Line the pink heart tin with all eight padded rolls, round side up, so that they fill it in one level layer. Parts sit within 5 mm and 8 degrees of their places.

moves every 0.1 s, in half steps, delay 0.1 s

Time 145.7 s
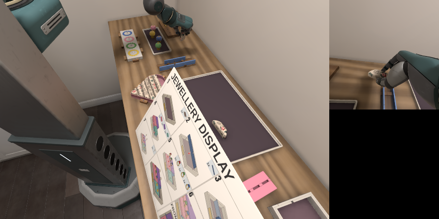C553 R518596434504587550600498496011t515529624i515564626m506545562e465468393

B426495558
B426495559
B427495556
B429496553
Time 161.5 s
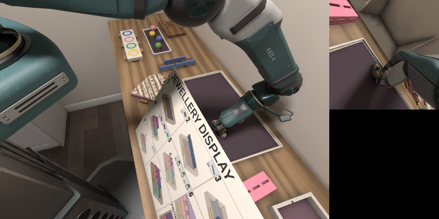C553 R549624320491598520408500460010t515529625i515565627m507543574e509517315

R500498500t501508497i502491497m500500497
R500490500t501511497i502490497
R500480500m500500497
R500464500i501491498m500500497
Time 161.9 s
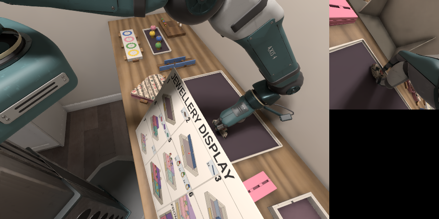C553 R549622320491598520408500460009t515529624i516564626m507543571e509515315

R500454500
R500452500m500500497
R498458499
R500468500i501490497m500500497
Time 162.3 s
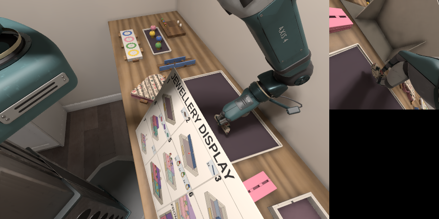C553 R549614320492598520408500460009t515530624i515564626m507543568e510507315

R500480500
R500490500m500500497
hold
hold
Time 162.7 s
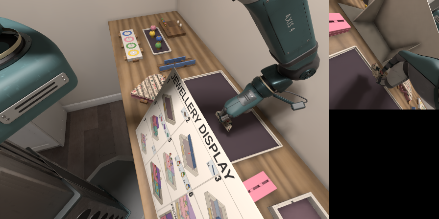C553 R549610320491598520408500460009t515529624i515564626m507543564e510502315

Rm500501498
R500498500
R500480500
R500458500
R500444500
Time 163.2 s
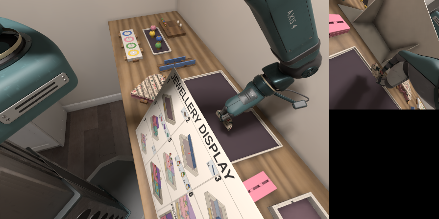C553 R549606320491598520408500460010t515529624i515564626m507544563e509499315

R498444499
R498454499
R500466500
R500482500
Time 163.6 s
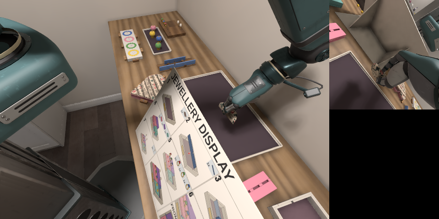C553 R549597320492598520408500460010t515529624i515564626m507544563e508491315

hold
R500500500
hold
hold
B499500506
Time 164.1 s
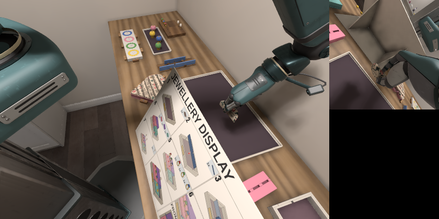C553 R549595320491598520408500460010t515529624i515564626m507544563e508490315

B497500516
B495500528
B493500537
R499500502 B491500545
